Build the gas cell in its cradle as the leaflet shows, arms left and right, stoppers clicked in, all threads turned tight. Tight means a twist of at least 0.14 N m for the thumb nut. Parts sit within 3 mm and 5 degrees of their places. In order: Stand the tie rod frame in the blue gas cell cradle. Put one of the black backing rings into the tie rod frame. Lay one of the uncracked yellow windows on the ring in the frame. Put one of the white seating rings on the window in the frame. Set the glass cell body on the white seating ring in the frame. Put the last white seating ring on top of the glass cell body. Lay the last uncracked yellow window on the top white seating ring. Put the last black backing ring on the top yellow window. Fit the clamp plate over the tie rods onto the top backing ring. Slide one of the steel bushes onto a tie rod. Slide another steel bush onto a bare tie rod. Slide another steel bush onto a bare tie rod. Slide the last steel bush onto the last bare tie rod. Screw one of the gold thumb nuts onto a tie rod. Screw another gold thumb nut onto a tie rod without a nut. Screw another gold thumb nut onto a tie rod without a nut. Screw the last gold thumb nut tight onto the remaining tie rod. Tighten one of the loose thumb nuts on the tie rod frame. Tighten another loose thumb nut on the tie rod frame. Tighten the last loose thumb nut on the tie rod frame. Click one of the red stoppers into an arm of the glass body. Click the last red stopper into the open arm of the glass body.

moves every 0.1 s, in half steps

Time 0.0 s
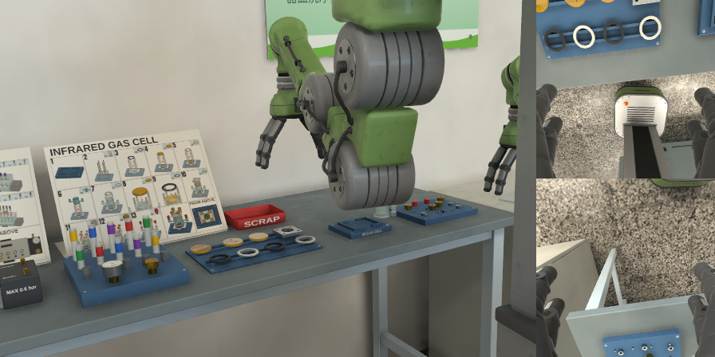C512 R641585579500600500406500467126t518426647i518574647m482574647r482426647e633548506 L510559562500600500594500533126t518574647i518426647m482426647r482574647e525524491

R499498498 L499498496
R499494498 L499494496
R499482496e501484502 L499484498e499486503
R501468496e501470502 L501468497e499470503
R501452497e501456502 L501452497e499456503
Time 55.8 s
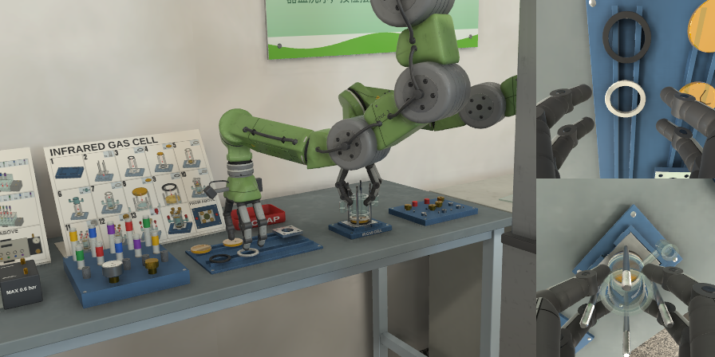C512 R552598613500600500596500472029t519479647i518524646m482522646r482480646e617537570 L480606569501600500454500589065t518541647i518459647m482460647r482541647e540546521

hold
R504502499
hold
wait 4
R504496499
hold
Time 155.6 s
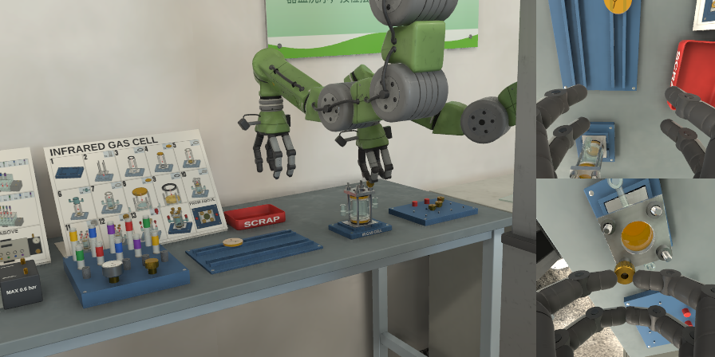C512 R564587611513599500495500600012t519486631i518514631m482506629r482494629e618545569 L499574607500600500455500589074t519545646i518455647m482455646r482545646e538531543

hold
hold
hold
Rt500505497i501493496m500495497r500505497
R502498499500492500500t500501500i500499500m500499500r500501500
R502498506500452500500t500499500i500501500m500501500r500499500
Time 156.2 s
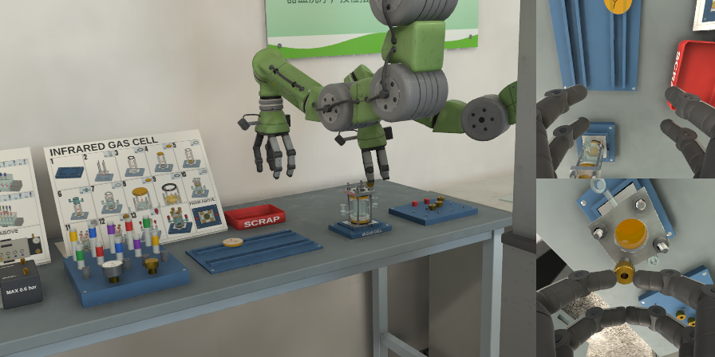C512 R564587610514599499507500600013t519486631i518514631m482506630r482494629e618544570 L498574607500600500455500589074t519545646i518455647m482455646r482545646e538531543

R500498513500410500500t500498500i500502500m500502500r500498500
R498498513500386500500t500497500i500503500m500502500r500498500
R494498513501382502500t500496500i500504500m500503500r500497500e511494490 Le499502503
R491498512501382502500t500498500i500502500m500508500r500493500
R488498508501382502500t499500500i500499500r500493501
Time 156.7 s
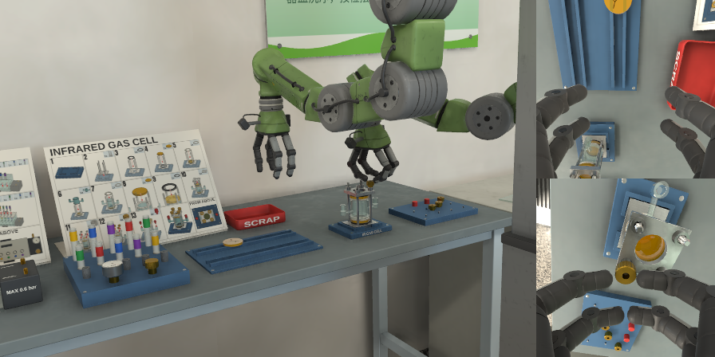C512 R563586614509599510424500565020t519482631i518518631m482510630r482490630e620543567 L498574607500600500455500589074t519545646i518455647m482455646r482545646e538531543

R489500506500382500500t499502500m500506501
R486498503500384500500i500499500
R485500501500384500500
R486498496501382502500r500499500
R488498491501382502500
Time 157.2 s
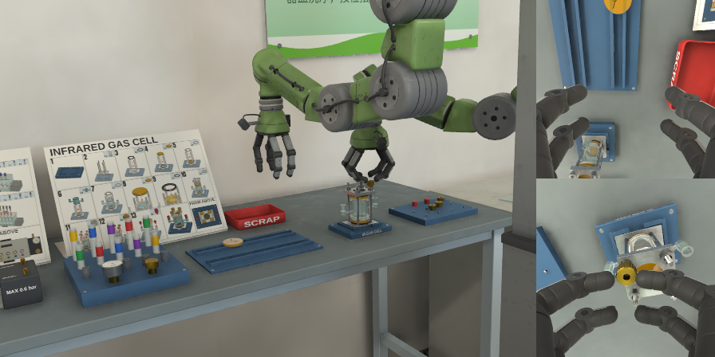C512 R558587615496599512406500466017t518484631i518516631m482516631r482484631e623543566 L498574607500600500455500589074t519545646i518455647m482455646r482545646e538531543

R490498489501382502500
R491500486500384500500
R492498484500384500500
R496498482500382500500
R500498483500382500500
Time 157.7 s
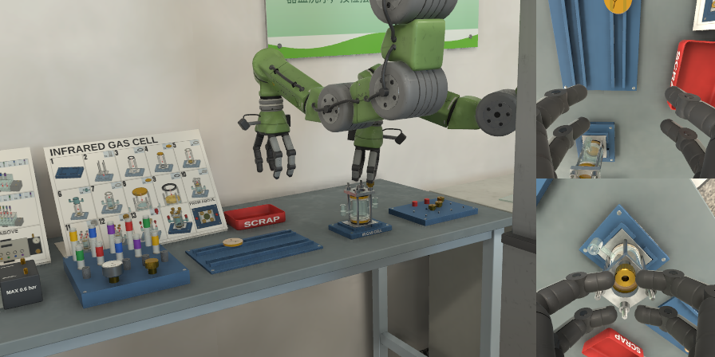C512 R555587611487599502483500402017t518484631i518516631m482516631r482484631e625541566 L499574607500600500455500589074t519545646i518455647m482455646r482545646e538531543

R503498484501382502500
R507498483501382502500
R511500483500382500500
R514500485500382500500
R515498488500382500500
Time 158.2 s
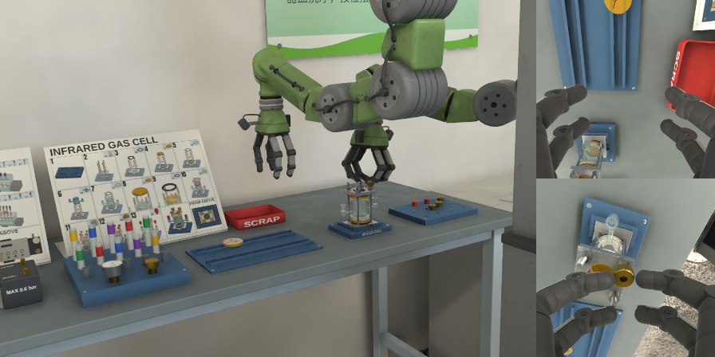C512 R557587607491599490577500436017t518484631i518516631m482516631r482484631e624535568 L499574607500600500455500589074t519545646i518455647m482455646r482545646e538531543

R516498492500382500500
R518498496500382500500
R518498498500382500500
R518498502500382500500
R517498505500382500500
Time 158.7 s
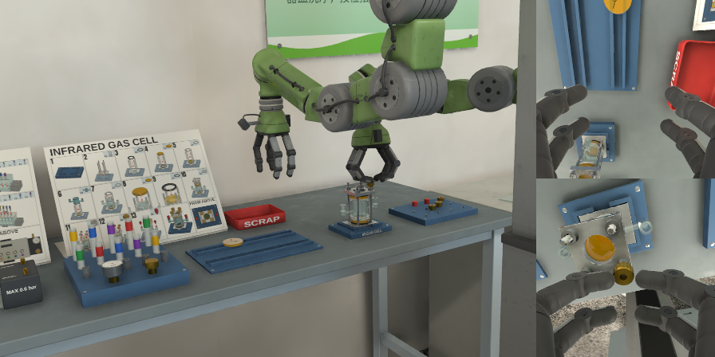C512 R561586607505599487594500535017t518484631i518516631m482516631r482484631e621527569 L498574607500600500455500589074t519545646i518455647m482455646r482545646e538531543

R515498507500382500500
R514500510500382500500e495488498
R511500513500382500500 Le497490503
R509500514500390500500e499500496
R505498509500430500500
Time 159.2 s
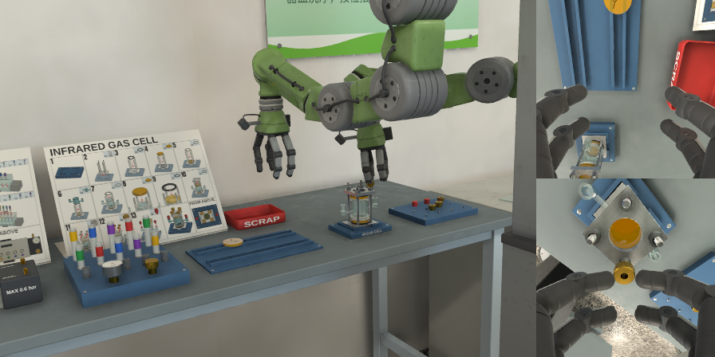C512 R564586610513599497517500599017t518484631i518516631m482516631r482484631e620523568 L498574607500600500455500589074t519545646i518455647m482455646r482545646e538531543

R503500501500472500500
hold
R502498499
Rt500503500i500497500m500497500r500503500
Rt500506500i500495500m500495500r500505500
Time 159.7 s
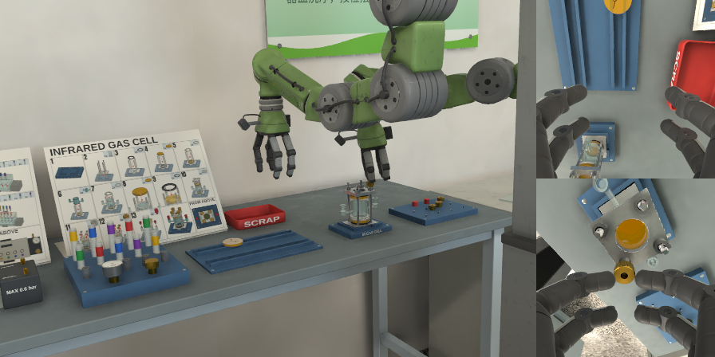C512 R564586611514599499505500600014t518485631i518515631m482515631r482485631e620524568 L498574607500600500455500589074t519545646i518455647m482455646r482545646e538531543

R503500497500502500500i500495500m500495500
R503500497500504500500t500499499i500494500m500495500r500505500
R504502499500506500500i500499499m500495500r500505500
R504502499500510500500m500495500r500505500
R502500495500522500500m500495500r500505500
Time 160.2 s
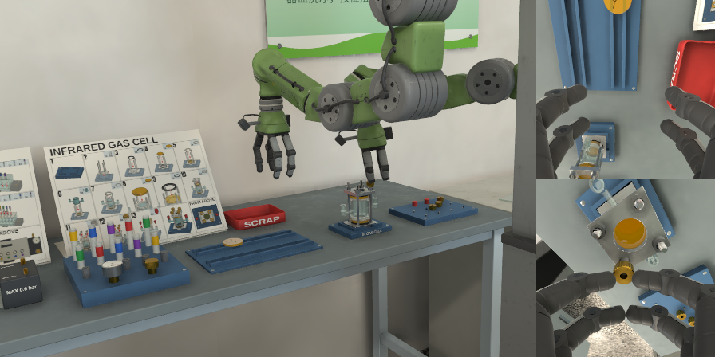C512 R564587610514599498511500599013t518485631i518514631m482507631r482492631e620524568 L498574607500600500455500589074t519545646i518455647m482455646r482545646e538531543

R500498489500560500500t500502499i500497499m500498499r500501499
R497498484500598500500t500505498i500492496m500495496r500505496
R492500484500618500500t500508496i500487493m500491493r500509493
R489500487500624500500t500510495i500486492m500489493r500511493
R488500489500624500500i500485492
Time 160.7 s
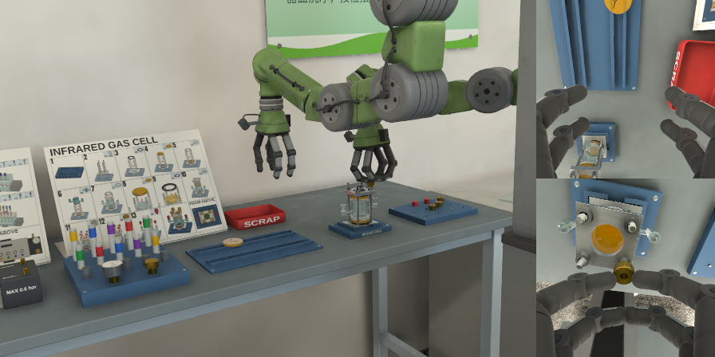C512 R562587607507599488585500552012t518485631i518513631m482505629r482494629e620529569 L499574607500600500455500589074t519545646i518455647m482455646r482545646e538531543

R485500495500624500500
R484502497500626500500
R485502501502626499500
R487502505500626500500
R488502508500624500500
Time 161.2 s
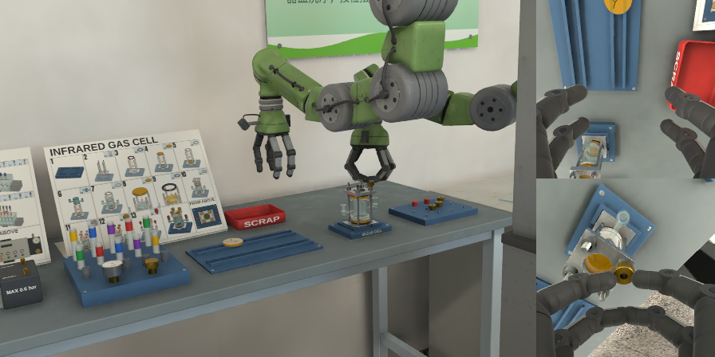C512 R557587607493599489584500446012t518485631i518513631m482505629r482494629e623538569 L498574607500600500455500589074t519545646i518455647m482455646r482545646e538531543

R489502512500624500500
R493502515500624500500
R497502516500624500500
R502502516500624500500
R504502518500624500500
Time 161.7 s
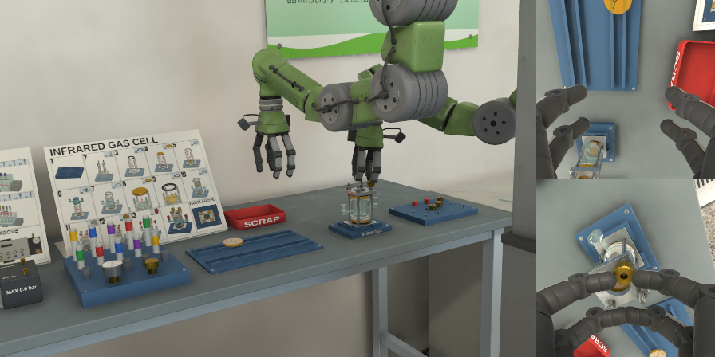C512 R555587611487599501490500401012t518485631i518513631m482505629r482494629e624546567 L498574607500600500455500589074t519545646i518455647m482455646r482545646e538531543

R508502516500626500500
R513502514500626500500
R517502511500626500500
R518502509502624499500
R519502506502624499500
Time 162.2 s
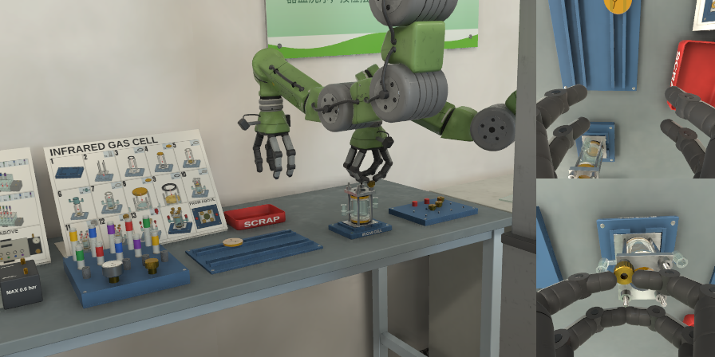C512 R558587615496599513406500465012t518485631i518513631m482505629r482494629e622549567 L498574607500600500455500589074t519545646i518455647m482455646r482545646e538531543

R522502503500624500500
R523502498500624500500
R521502495500626500500
R520502491499626498500
R517502488499624498500
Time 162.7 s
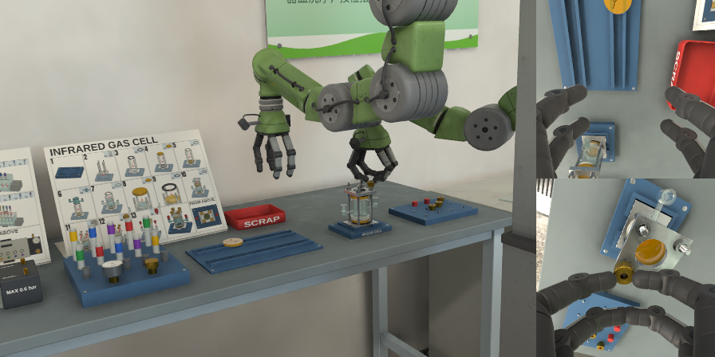C512 R563587614509599509428500569012t518485631i518513631m482505629r482494629e619549568 L498574607500600500455500589074t519545646i518455647m482455646r482545646e538531543

R514502485500624500500
R510502481500624500500
R506502481499616498500
R504500486499574498500
R502502493500530500500
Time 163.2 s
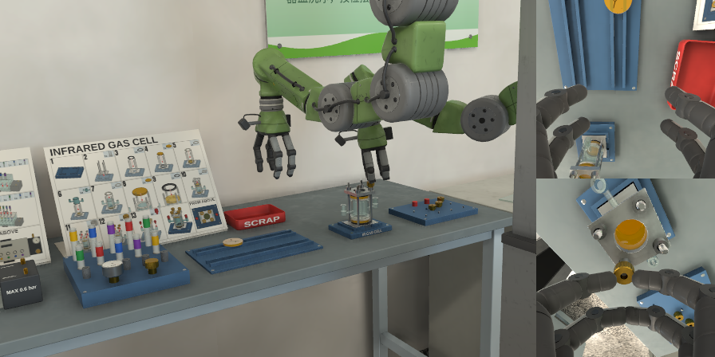C512 R564587611514599499508500600012t518485631i518513631m482505629r482494629e618544570 L499574607500600500455500589074t519545646i518455647m482455646r482545646e538531543

hold
hold
R503500497t501508496i499489495m500492496r500508496
R502498499499490498500t500503499i500496499m500497499r500503499
R501498504499452498500t500499500i500501500m500501500r500499500
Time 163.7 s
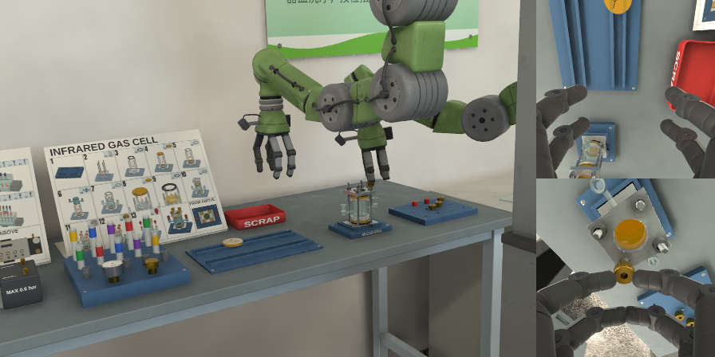C512 R564587611514599499504500600012t518485632i518513632m482506630r482494629e618544570 L499574607500600500455500589074t519545646i518455647m482455646r482545646e538531543

R501500510500410500500t500498500
R498500513500386500500t500497499i500502499m500502499r500498499
R494498513500380500500t500497500i500503500m500502500r500498500e508496493
R491498510500382500500t500496500i500504500m500504500r500496500
R488498508501382502500t500499500i500502500m500508501r500493501
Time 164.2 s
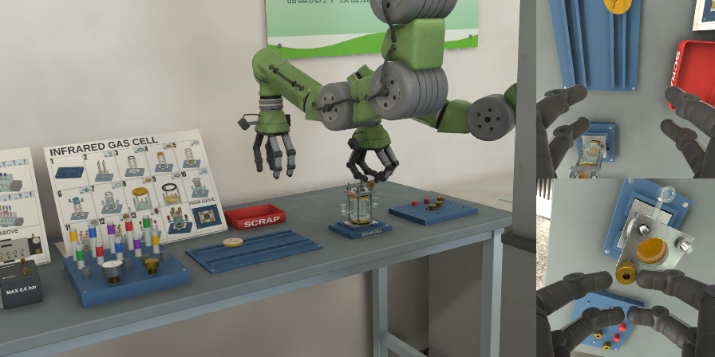C512 R562587614508599511418501557021t518481631i518517631m482509630r482490629e620543567 L498574607500600500455500589074t519545646i518455647m482455646r482545646e538530542

R487500507501382502500t500501500i500500499
R487498505500384500500t500503500r500495501
R485498499500382500500
R486498496500382500500i500499500m500501500
R487498492501382502500m500501500
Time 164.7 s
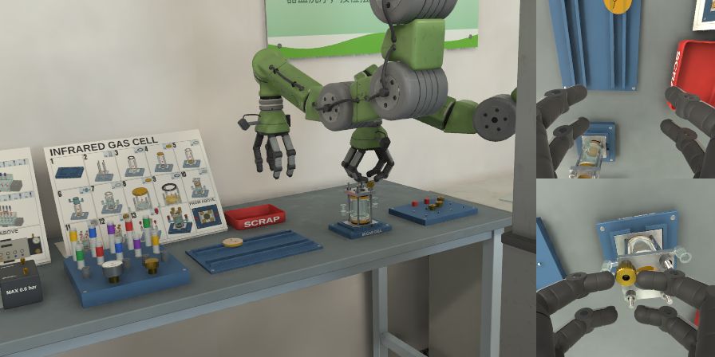C512 R558587615495599512410501456017t518484631i518517630m482516631r482484630e623544566 L498574607500600500455500589074t519545646i518455647m482455646r482545646e538530542

R488498489501382502500
R491500486500384500500
R495500485500384500500
R497498484500382500500
R500498483500382500500
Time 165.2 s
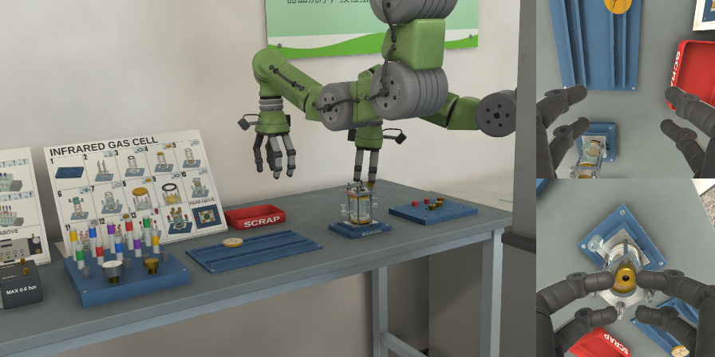C512 R555587611487599501493500400017t518484631i518516630m482516631r482484630e625541566 L499574607500600500455500589074t519545646i518455647m482455646r482545646e538530543

R504500482500382500500
R507500483500382500500
R509498484501382502500
R512498487501382502500
R517498488500382500500
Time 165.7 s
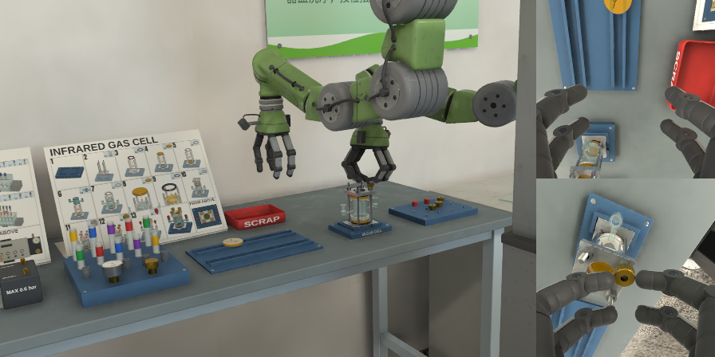C512 R557587607492599489583501445017t518484631i518516630m482516631r482484630e624536568 L499574607500600500455500589074t519545646i518455647m482455646r482545646e538530542

R518498492500382500500
R517498494500382500500
R516498498500382500500
R518498502500382500500
R518498504500382500500
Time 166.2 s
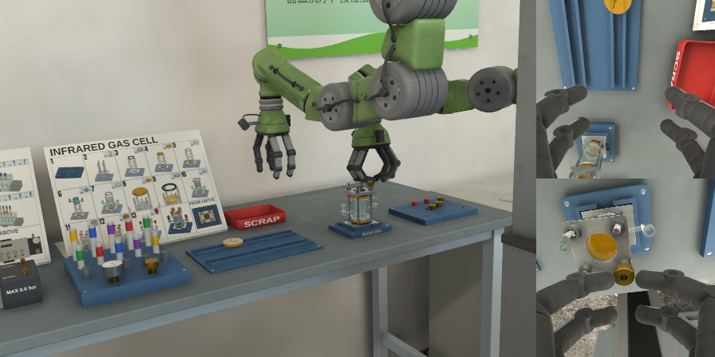C512 R562587607506599488589501545017t518484631i518516630m482516631r482484630e621528569 L498574607500600500455500589074t519545646i518455647m482455646r482545646e538530542

R517500507500382500500
R515500512500382500500
R511498513500382500500
R507498514502390499500e497494497
R503498508500428500500
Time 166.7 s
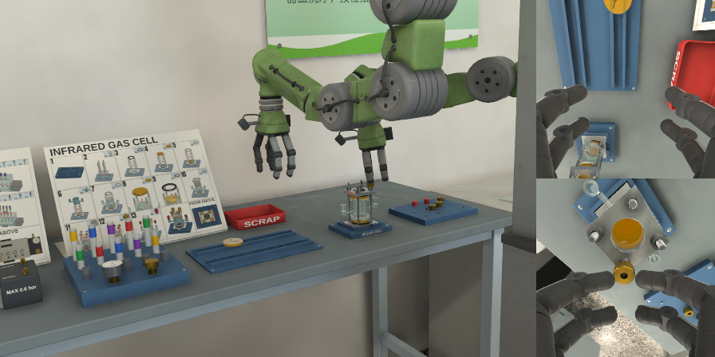C512 R564587610514599498510500600017t518484631i518516630m482516631r482484630e620523568 L498574607500600500455500589074t519545646i518455647m482455646r482545646e538531542

R503500501500472500500
hold
hold
R502498499t500503499i500497500m500497500r500502500
R502498499500502500500t500505499i500495500m500495500r500505500
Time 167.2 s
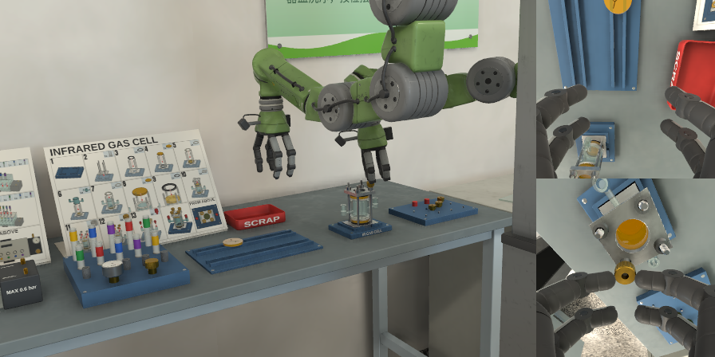C512 R564587610514599499505500600014t518485631i518515631m482515631r482485630e620523568 L498574607500600500455500589074t519545646i518455647m482455646r482545646e538531543

R502498499500504500500t500505500i500495500
R503500497500506500500t500499500i500499500m500495500r500505500
R503500497500510500500i500500499m500495500r500505500
R502502495500522500500m500495500r500505500
R499500492500558500500m500495500r500505500
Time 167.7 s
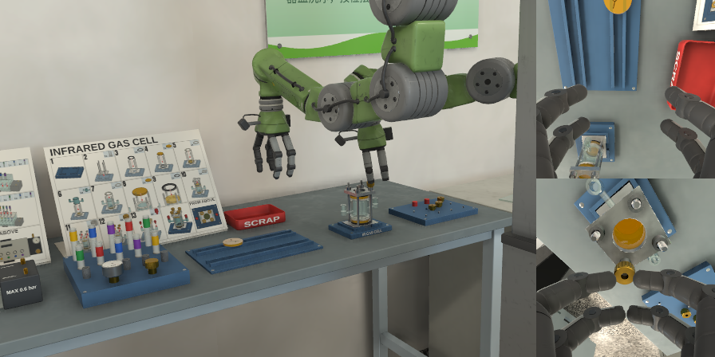C512 R564587610514599497518500598014t518485631i518514631m482508631r482492630e620524568 L498574607500600500455500589074t519545646i518455647m482455646r482545646e538531543

R497498486500594500500t500501500i500499500m500499500r500501500
R495498485500614500500t500505498i500494497m500495497r500504497
R493500486500618500500t500506497i500493497m500495496r500505496
R490502489500618500500t500506497i500492496m500494496r500506496
R487502492500620500500t500507497i500491496m500494496r500506497
